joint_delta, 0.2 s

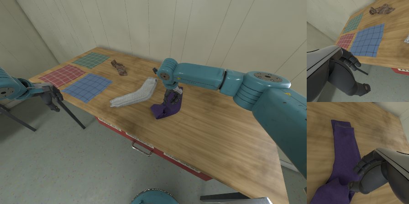R joints 89 20 -89 78 -114 98 -49, 564 -128 863, -8 29 -95, 29 -91 -31, 27, tips 15 26 125, 21 68 126, 4 68 126. L joints 97 75 -89 116 56 -71 65, 516 380 952, 0 0 -100, -95 -30 1, 50, tips 15 -14 124, 21 -79 125, 4 -79 125. Torso joints 262. Base. Head -5 48. Camera 165 -7 1315, 67 -6 -74, -9 -100 0

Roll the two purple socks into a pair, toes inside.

R504480495496498514514505t500498500i500502500m500502500 L500501500500500501499501t500500500i500500500m500500500 B500500500
